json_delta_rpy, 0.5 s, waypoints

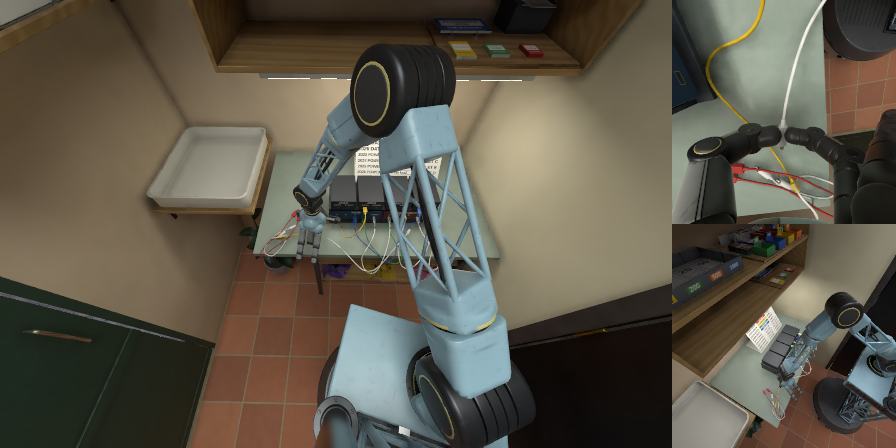R 474 449 41, 0 0 -100, -100 -3 0, 3, tips 0 -15 157, 30 123 158, 0 11 159, -30 123 159. Base. Camera 8 224 899, 53 16 -83, 28 -96 0

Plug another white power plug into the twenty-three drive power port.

{"arm": {"position": {"x": -0.3, "y": -16.8, "z": 67.2}, "rotation": {"roll": 0.8, "pitch": -2.3, "yaw": -4.1}, "grip": 0.00, "thumb": {"thumb_x": 0.0, "thumb_y": 17.0, "thumb_z": -10.3}, "index": {"index_x": 0.0, "index_y": 1.2, "index_z": -1.1}, "middle": {"middle_x": 0.0, "middle_y": -27.6, "middle_z": -19.7}, "ring": {"ring_x": 0.0, "ring_y": 1.5, "ring_z": -1.4}}, "base": {"forward": -0.1, "left": 0.0, "turn_left": 0.0}}
